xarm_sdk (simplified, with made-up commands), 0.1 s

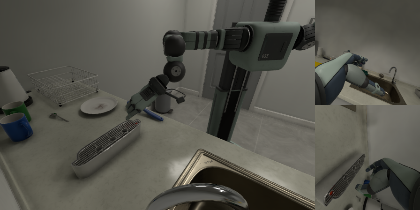R 365 -696 149, -39 -47 -79, 74 -68 4, 29, tips 13 10 104, 13 68 105, 5 36 62, -8 34 55. L 458 51 338, 3 -97 -25, -93 6 -35, 81, tips 13 10 103, 18 -89 104, 3 -89 105, -11 -90 102. Camera 807 -674 436, -86 12 -50, 14 99 0
right.set_servo_cartesian([364.8, -696.0, 148.9, 177.5, 37.3, 45.8])
right.set_gripper_position(306)
right.move_thumb(13.0, 10.4, 104.0)
right.move_index(13.0, 67.6, 105.1)
right.move_middle(5.1, 36.5, 62.0)
right.move_ring(-8.2, 34.0, 55.5)
left.set_servo_cartesian([458.4, 51.4, 337.9, -125.5, -64.6, -145.5])
left.set_gripper_position(850)
left.move_thumb(12.6, 10.3, 103.3)
left.move_index(17.8, -89.0, 104.3)
left.move_middle(3.3, -89.5, 105.3)
left.move_ring(-10.6, -90.1, 102.1)

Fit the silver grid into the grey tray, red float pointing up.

right.set_servo_cartesian([364.1, -693.7, 151.4, 177.6, 37.4, 45.8])
right.set_gripper_position(307)
right.move_thumb(12.8, 10.1, 104.0)
right.move_index(13.0, 67.4, 105.1)
right.move_middle(5.1, 36.5, 62.1)
right.move_ring(-8.3, 34.2, 55.0)
left.set_servo_cartesian([458.4, 51.0, 337.9, -125.4, -64.5, -145.7])
